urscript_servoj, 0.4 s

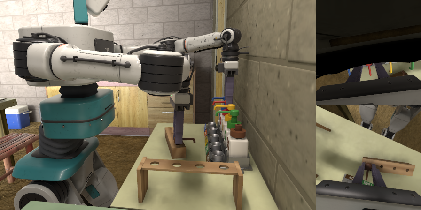R joints 84 17 -89 103 86 -91 -103, 381 -19 62, -4 -1 -100, -16 99 0, 26. L joints 93 22 -85 61 -90 97 -146, 589 164 149, 0 0 -100, -10 -100 0, 42. Torso joints 327. Base. Camera 384 -769 359, -9 97 -23, 100 8 -3
servoj([1.4667, 0.3039, -1.5563, 1.8046, 1.5087, -1.5889, -1.8048]) # right
rq_move(203) # right
servoj([1.6296, 0.3775, -1.4802, 1.0605, -1.5779, 1.6930, -2.5561]) # left
rq_move(172) # left
set_torso([0.327])
set_base([0.000, 0.000, 0.0000])

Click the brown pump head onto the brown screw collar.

rq_move(255) # right
servoj([1.6449, 0.3791, -1.4748, 1.0623, -1.5705, 1.7107, -2.5546]) # left
set_base([0.000, 0.000, -0.0002])
